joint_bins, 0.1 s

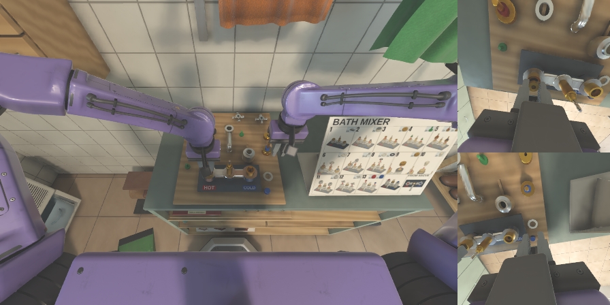R joints 135 41 47 120 -43 -79 83, 425 -162 164, 0 0 -100, 0 -100 0, 18. L joints 132 20 46 119 -44 -62 89, 395 73 113, 0 0 -100, 0 -100 0, 21. Torso joints 686. Base. Head 0 57. Camera 120 0 628, 54 0 -84, 0 -100 0

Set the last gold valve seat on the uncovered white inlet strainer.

128 128 128 128 128 128 128 48 127 127 128 128 128 129 128 26 128 128 128 128 128 128
